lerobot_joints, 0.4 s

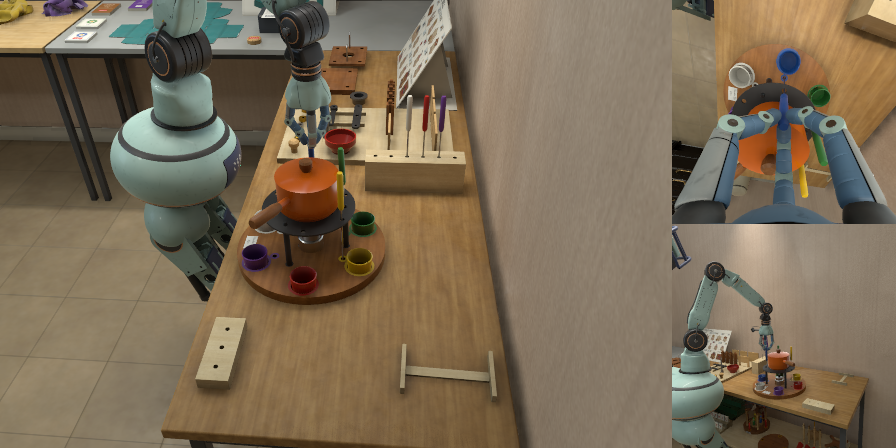R joints 35 9 118 6 49 -24, 322 -223 242, -1 2 -100, 96 -26 -1, 7, tips 0 -12 145, 10 5 146, -10 5 146. Torso joints 298. Base. Camera 494 -1322 882, -9 78 -62, 100 9 -3
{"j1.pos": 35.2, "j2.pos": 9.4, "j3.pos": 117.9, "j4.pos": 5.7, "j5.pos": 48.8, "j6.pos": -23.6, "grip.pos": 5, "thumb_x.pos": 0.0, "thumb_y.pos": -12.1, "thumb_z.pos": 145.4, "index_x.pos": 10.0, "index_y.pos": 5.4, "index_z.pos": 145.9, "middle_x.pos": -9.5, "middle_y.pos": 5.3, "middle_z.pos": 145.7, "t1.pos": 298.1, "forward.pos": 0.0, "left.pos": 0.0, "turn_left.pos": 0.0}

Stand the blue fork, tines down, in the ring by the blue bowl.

{"j1.pos": 35.2, "j2.pos": 9.4, "j3.pos": 117.9, "j4.pos": 5.7, "j5.pos": 48.7, "j6.pos": -23.6, "grip.pos": 16, "thumb_x.pos": 0.0, "thumb_y.pos": -21.0, "thumb_z.pos": 145.7, "index_x.pos": 17.6, "index_y.pos": 10.3, "index_z.pos": 146.2, "middle_x.pos": -17.0, "middle_y.pos": 10.2, "middle_z.pos": 145.9, "t1.pos": 298.1, "forward.pos": -0.2, "left.pos": 0.1, "turn_left.pos": 0.0}
